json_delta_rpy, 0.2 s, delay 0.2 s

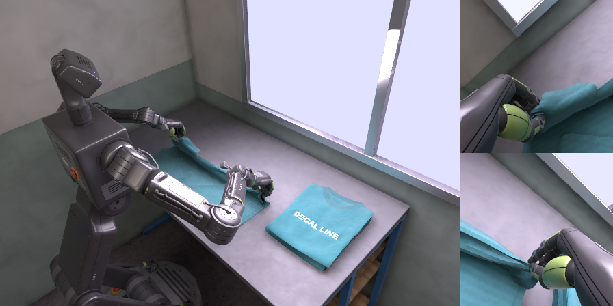R 503 -301 73, 13 0 -99, 99 0 13, 0, tips 17 50 121, 22 60 127, 3 54 126, -13 48 122, -28 51 109. L 458 184 135, 14 1 -99, -99 1 -14, 2, tips 16 -42 122, 21 -59 125, 4 -59 124, -12 -56 122, -27 -57 110. Base. Camera -240 -1030 1061, 51 62 -60, 73 -68 -7

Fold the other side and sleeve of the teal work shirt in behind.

{"right": {"position": {"x": -5.3, "y": 0.5, "z": -2.5}, "rotation": {"roll": -0.1, "pitch": -1.3, "yaw": 0.0}}, "left": {"position": {"x": -14.6, "y": 0.1, "z": -6.6}, "rotation": {"roll": 0.3, "pitch": -0.9, "yaw": 0.0}, "grip": 0.00, "index": {"index_x": -0.7, "index_y": 0.9, "index_z": 0.3}}}
